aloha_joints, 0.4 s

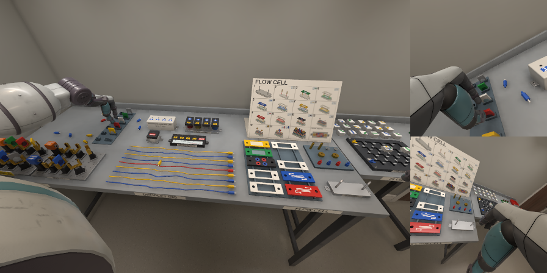R joints 77 54 -36 131 -128 100 -127, 629 -230 222, 0 0 -100, 100 0 0, 119, tips 21 -14 152, 30 130 154, 6 130 155. L joints -43 71 64 95 58 -49 38, 497 874 81, 7 6 -100, -76 -64 -9, 7, tips 21 -39 153, 24 -77 155, 8 -55 93. Torso joints 454. Base. Head 36 40. Camera 198 50 561, 62 45 -64, 59 -81 0
[-0.758, 1.242, 1.121, 1.652, 1.019, -0.848, 0.662, 0.06, 0.021, -0.039, 0.153, 0.024, -0.077, 0.155, 0.008, -0.055, 0.093, 1.337, 0.943, -0.629, 2.284, -2.236, 1.741, -2.211, 1.00, 0.021, -0.014, 0.152, 0.030, 0.130, 0.154, 0.006, 0.130, 0.155, 0.454, 0.000, 0.000, 0.000, 0.628, 0.699]

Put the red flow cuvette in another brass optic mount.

[-0.755, 1.248, 1.083, 1.644, 1.002, -0.816, 0.685, 0.06, 0.021, -0.038, 0.154, 0.023, -0.077, 0.155, 0.008, -0.055, 0.093, 1.338, 0.942, -0.630, 2.283, -2.236, 1.741, -2.211, 1.00, 0.021, -0.014, 0.152, 0.030, 0.130, 0.154, 0.006, 0.130, 0.155, 0.454, 0.000, 0.000, 0.000, 0.628, 0.699]
